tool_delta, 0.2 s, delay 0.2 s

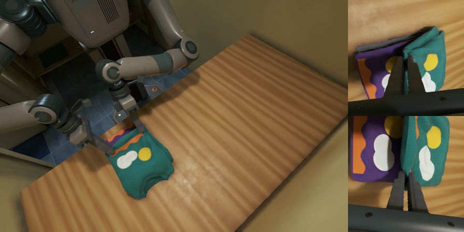R -321 619 199, 38 90 -23, 52 -41 -75, 8. L -209 620 287, 17 90 -39, 56 -42 -72, 8. Base. Camera 1540, -10 87 48, 99 11 0

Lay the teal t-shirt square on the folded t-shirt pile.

R498466506498500500501 L501466507497500500501
